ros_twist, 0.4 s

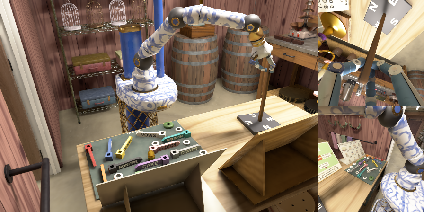R 511 477 309, 8 49 -87, -99 15 0, 7, tips 0 -21 147, 6 4 146, -6 3 146. Base. Camera 1335 -412 731, -82 32 -48, 38 92 -4

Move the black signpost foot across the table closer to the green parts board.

twist: {linear: {x: 0.001, y: -0.001, z: 0.016}, angular: {x: 0.00, y: 0.00, z: 0.00}}
gripper: {position: 0.034}
thumb: {thumb_x: 0.000, thumb_y: 0.032, thumb_z: -0.026}
index: {index_x: -0.034, index_y: -0.018, index_z: -0.045}
middle: {middle_x: 0.034, middle_y: -0.019, middle_z: -0.048}
cmd_vel: {linear: {x: 0.000, y: 0.000}, angular: {z: 0.000}}
